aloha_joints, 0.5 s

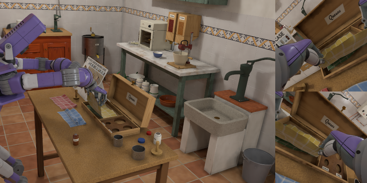R joints 131 32 -115 96 62 -57 77, 612 -96 127, 0 0 -100, 100 0 0, 0, tips 15 43 125, 22 50 126, 3 46 124, -13 47 122. L joints 103 34 -76 96 46 -78 61, 612 96 126, 0 0 -100, -100 0 0, 0, tips 15 -41 124, 21 -49 125, 6 -47 126, -13 -47 122. Torso joints 411. Base. Camera -56 -1684 877, 48 80 -35, 87 -49 8
[1.803, 0.593, -1.327, 1.671, 0.809, -1.361, 1.069, 0.00, 0.015, -0.041, 0.124, 0.021, -0.049, 0.125, 0.006, -0.047, 0.126, -0.013, -0.047, 0.122, 2.290, 0.553, -2.003, 1.667, 1.083, -1.003, 1.338, 0.00, 0.015, 0.043, 0.125, 0.022, 0.050, 0.126, 0.003, 0.046, 0.124, -0.013, 0.047, 0.122, 0.411, 0.000, 0.000, 0.000]

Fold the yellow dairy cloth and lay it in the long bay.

[1.785, 0.605, -1.333, 1.702, 0.793, -1.364, 1.091, 0.00, 0.019, -0.074, 0.107, 0.019, -0.029, 0.115, 0.005, -0.037, 0.120, -0.013, -0.047, 0.122, 2.292, 0.559, -2.028, 1.703, 1.057, -0.996, 1.381, 0.00, 0.020, 0.075, 0.108, 0.018, 0.028, 0.115, 0.005, 0.038, 0.120, -0.013, 0.047, 0.122, 0.412, 0.000, 0.000, 0.000]
